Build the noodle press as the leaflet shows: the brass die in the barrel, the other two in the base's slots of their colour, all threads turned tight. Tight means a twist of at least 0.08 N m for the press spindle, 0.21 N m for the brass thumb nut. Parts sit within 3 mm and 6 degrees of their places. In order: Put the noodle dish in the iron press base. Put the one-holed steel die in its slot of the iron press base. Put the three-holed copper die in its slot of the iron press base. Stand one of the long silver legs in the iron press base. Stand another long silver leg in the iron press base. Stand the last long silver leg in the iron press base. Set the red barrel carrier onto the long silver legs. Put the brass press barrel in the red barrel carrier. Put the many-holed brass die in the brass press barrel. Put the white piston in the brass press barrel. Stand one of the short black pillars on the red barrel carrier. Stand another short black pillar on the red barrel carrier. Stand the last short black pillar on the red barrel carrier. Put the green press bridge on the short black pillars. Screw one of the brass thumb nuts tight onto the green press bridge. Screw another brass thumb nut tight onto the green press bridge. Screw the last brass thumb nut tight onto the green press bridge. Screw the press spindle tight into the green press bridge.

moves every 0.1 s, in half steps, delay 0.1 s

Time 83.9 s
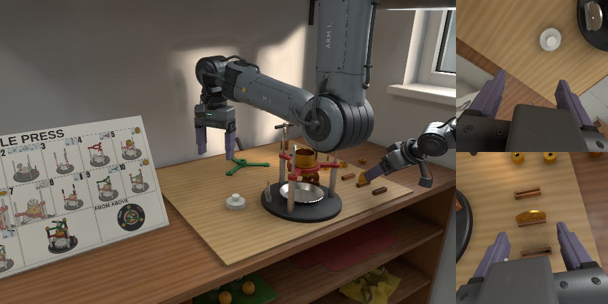C522 R612611492464572559586500551070e700526466 L491584464501600500587500451074e546541393

hold
hold
hold
hold
R494512513
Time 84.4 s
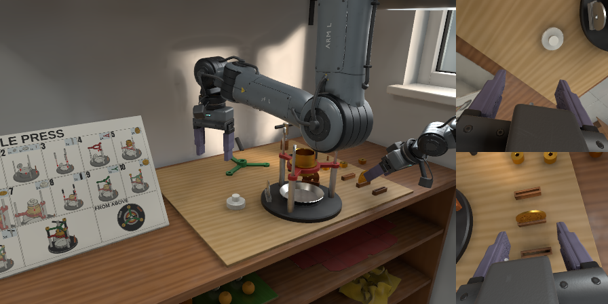C522 R612611492464572559586500551070e700526466 L491584464500600500587500451074e546541394

R486526524502500500500
R484530526
R486526522
R489524520
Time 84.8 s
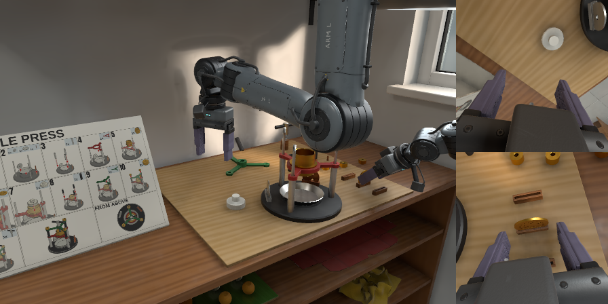C522 R609616496464571560586500551070e697528467 L491584464500600500587500451074e546541394

R489522519
R494512511
hold
hold
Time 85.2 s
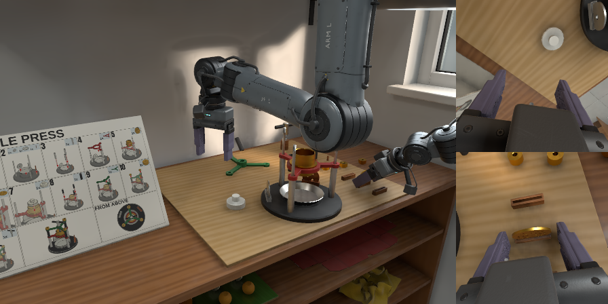C522 R607620499464572560586500551070e694530468 L491584464500600500587500451074e546541394

R500500498
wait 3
R498500500
hold
hold
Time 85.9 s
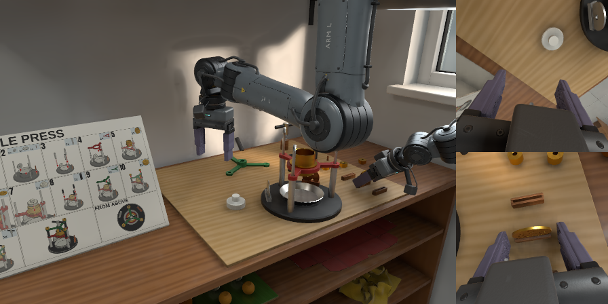C522 R607620499464572560586500551070e694530468 L491584464500600500587500451074e546541394

hold
R500500500500500500460
R500500500500500500460
R500500500500500500460
hold
R500500500500500500460
R500500500500500500490
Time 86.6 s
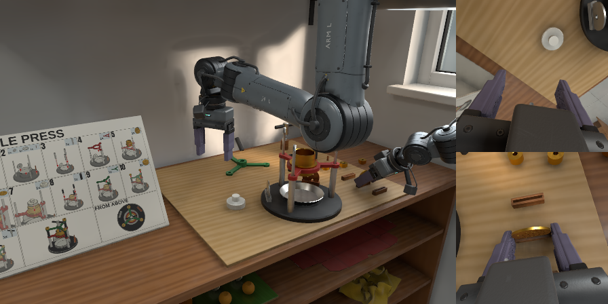C522 R607620499464572560586500551054e694530468 L491584464500600500587500451074e546541394

R500486500498502502490e507496509
R500464498495504505490
R492434497487516520500
R479422493470534538490
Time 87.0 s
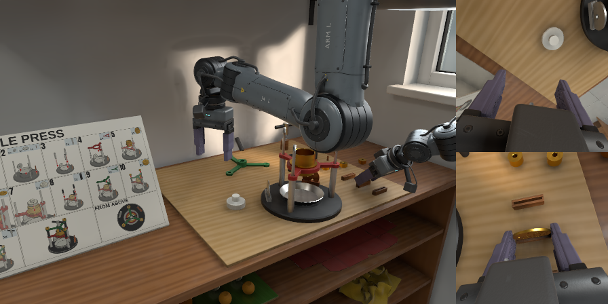C522 R607617499464572559587502550052e695529470 L491584464500600500587500451074e546541394

R455420493457550552490
R431424491451556557490e504498490
R415428489449556557500
R409430488445556554500
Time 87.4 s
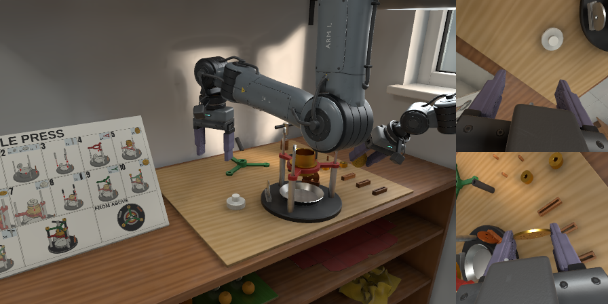C522 R598600497457575550589543512052e700526468 L491585464500600500587500451074e546541394

R409432486441558554500
R409430488440558549500
R409432486438556547500e449524462
R409434484436556545500e442524456
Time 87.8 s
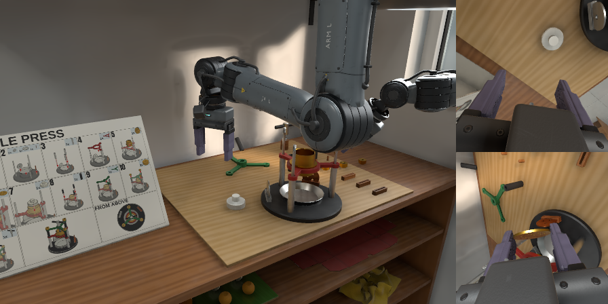C522 R578584494447575538559566453052e692530460 L491585464500600500587500451074e546541394

R417448473435558542500e438518442
R424470454433558540500
R435496435432554536500
R447516425432550532500
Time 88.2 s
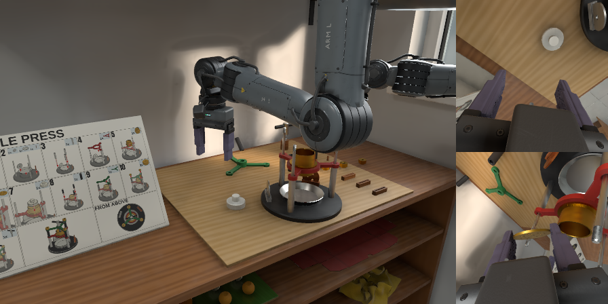C522 R559573488437573527509541409052e679534447 L491584464500600500587500451074e546541394

R462530433446540524500
R479536456470524513500
R491530480487510506500
hold
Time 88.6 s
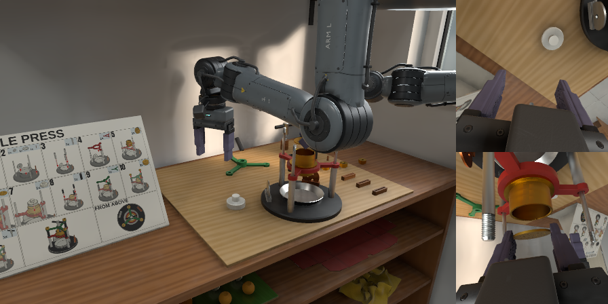C522 R550579474431570518477502403052e672531432 L491584464500600500587500451074e546541394

hold
hold
hold
R506510501e507502509
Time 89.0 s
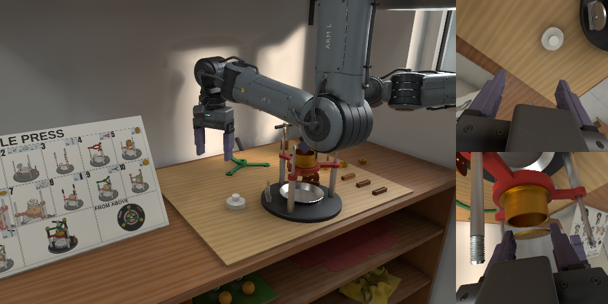C522 R550581474430570518475500403052e672530432 L491584464500600500587500451074e546541394

R508518501e510502512
R506512503
hold
R502502500
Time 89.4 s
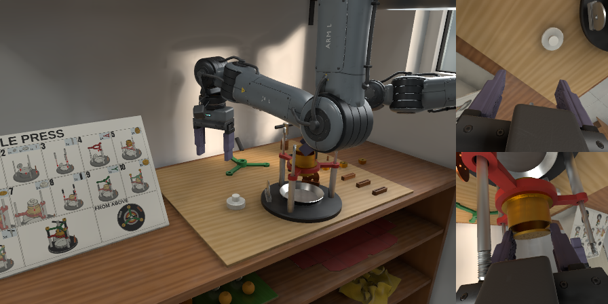C522 R551583474430569518476500403052e673531433 L491584464500600500587500451074e546541394

hold
R502502500500500498512
hold
hold
hold
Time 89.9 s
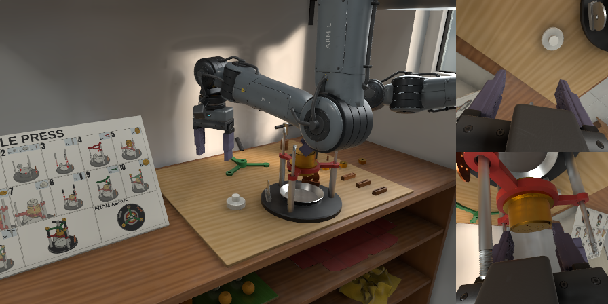C522 R551583474431570518475500403064e673531433 L491584464500600500587500451074e546541394

hold
hold
hold
R500480502507494497500 L500500500500500500464
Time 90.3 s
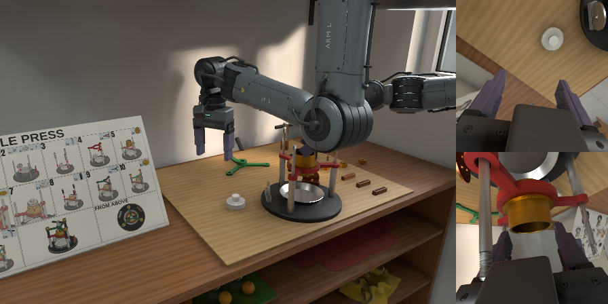C522 R551583474431570518476500403064e673531433 L491584464500600500587500451074e546541394

R501462506519486493500
R505458521539472484500
R510466540557458474500
R514476563563450469500
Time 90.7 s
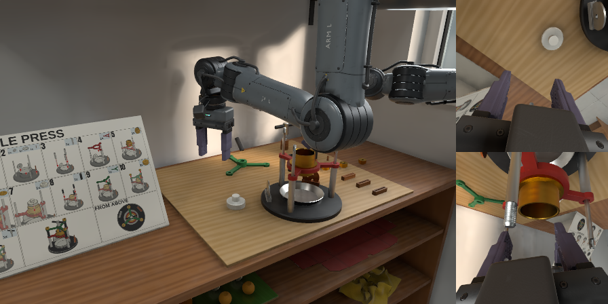C522 R552575479435572524497529404064e673533439 L491584464500600500587500451046e546541394

R520488576566448466500e500528593 L502502500
R521492582564446464500e498524601 L512516504
R521492582563446459500e494518600 L521536507
R521492582561446457500e490512600 L535556510
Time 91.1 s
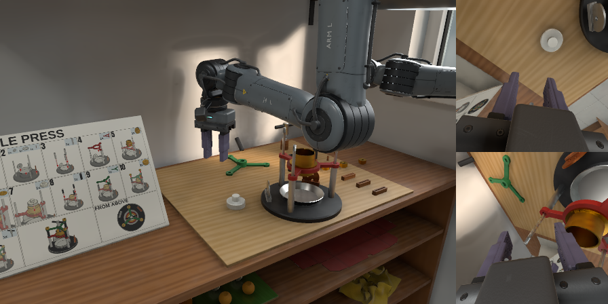C522 R556573494442574534538561431064e673537455 L493587464500600500587500451038e547541393

R521492582562446455500e490506600 L545570511
R523492583558446452500e488500601 L548572514
R521490582556446450500e488494601 L543568513
R520488582554446450500e488486599 L527554508
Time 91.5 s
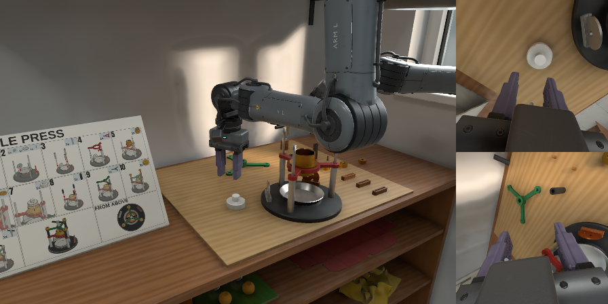C522 R561571512451574546578560485064e671539477 L502602467500600500587500451038e551541393

R520490580551446447500e489480597 L515538504
R520490576547450447500e488474591 L506520501
R519490572542456450500e487472581
R514492555533466461500
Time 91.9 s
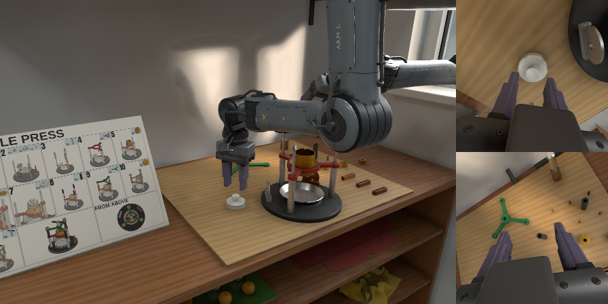C522 R566568529460572557591522536064e669534498 L505609468500600500587500451038e554541394

R509494536520476473500 L500500500
R505498517510488485500
hold
hold
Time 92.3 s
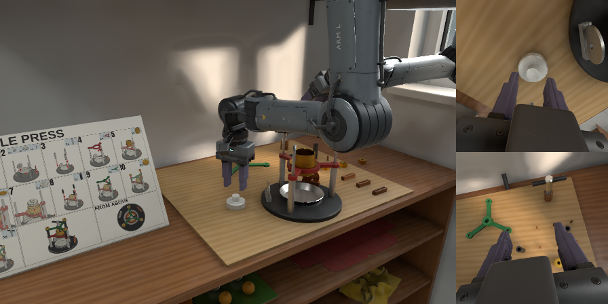C522 R567567536464571561586500551064e668530508 L505609468500600500587500451038e554541394

hold
L502518502
L504536503
L506540503
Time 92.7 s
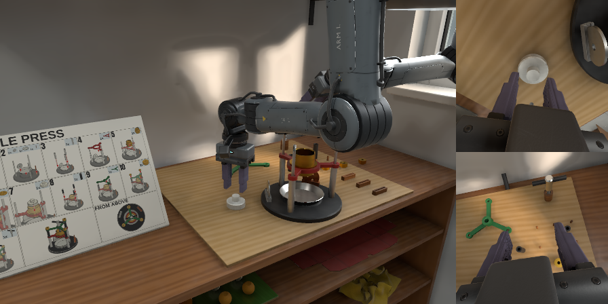C522 R567567536464571561586500551064e668531508 L505612468500600500587500451038e554541394

L502534500
L498520500500500502500
L500506500
hold
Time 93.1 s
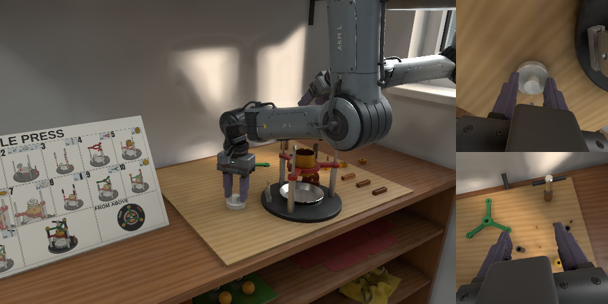C522 R567567536464571561586500551064e668531508 L505618468500600500587500451038e555541397

hold
L500500500500500500462
hold
hold
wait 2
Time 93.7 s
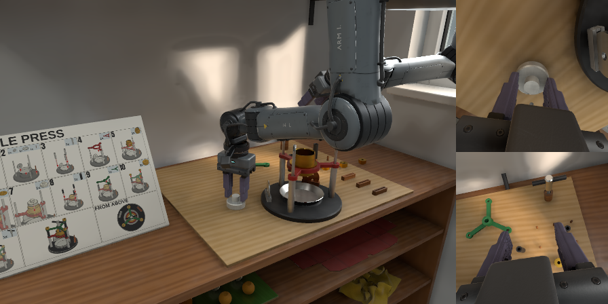C522 R567567536464571561586500551064e668531508 L506618468500600500587500451037e555541396

hold
hold
hold
L500496500
L500474500500502500500
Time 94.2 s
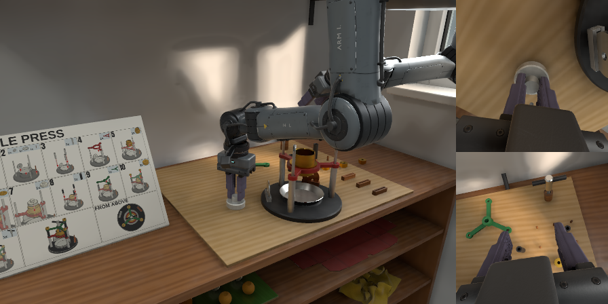C522 R567567536464571561586500551064e668531508 L506618468500600500587500451021e555541396

L504448501500508500500
L520424501500516500500
L544410505500522500500
L566410506498524498500
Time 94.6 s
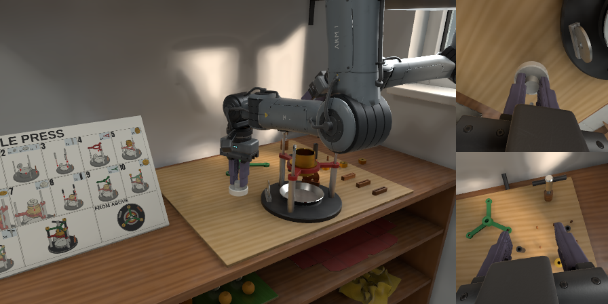C522 R567567536464571561586500551064e668531508 L509605469499600500583501444021e553540391

L578414508498524498500
L583414511500526498500e451494474
L584414509500526498500e450496486
L584416509500526500500e457498501
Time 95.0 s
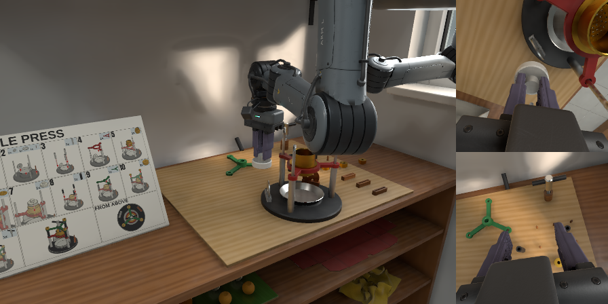C522 R567567536464571561586500551064e668531508 L526585471500600500571500429021e544539383

L587424512500526500500e467502515
L593456513500524498500e480504523
L593490511498522498500
L568518507500516498500
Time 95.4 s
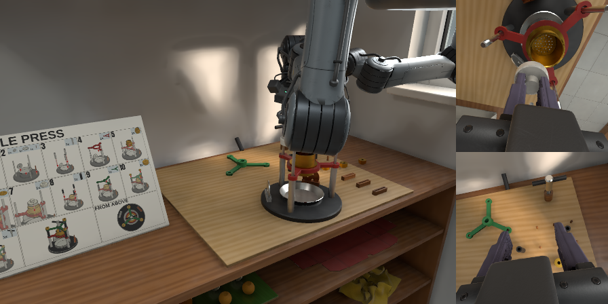C522 R567567536464571561586500551064e668531508 L545573473500600500556500417021e535539385

L536530506500508498500
L514524502500504500500
hold
hold
